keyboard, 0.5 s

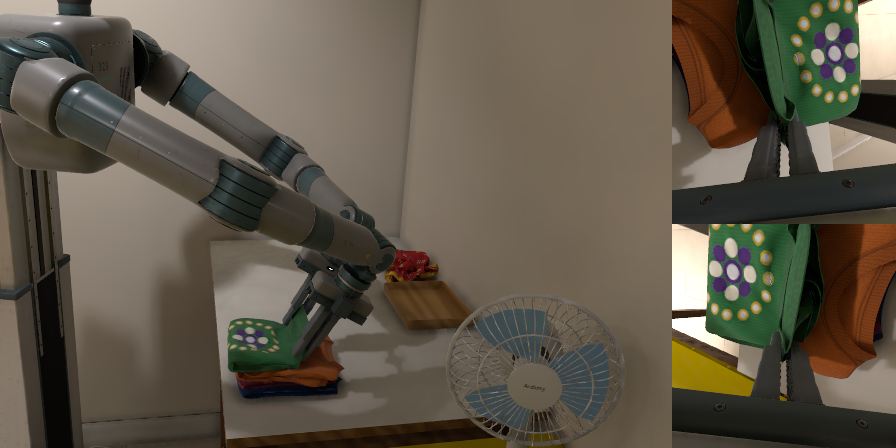R -35 664 1164, -51 86 -5, 84 51 19, 7. L -64 664 1298, -50 85 -15, -84 -52 -16, 9. Base. Camera 1539, 2 32 95, 100 -5 0

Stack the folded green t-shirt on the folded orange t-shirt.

R> d12 f2 w3 x3 L> d13 f1 w2 x4
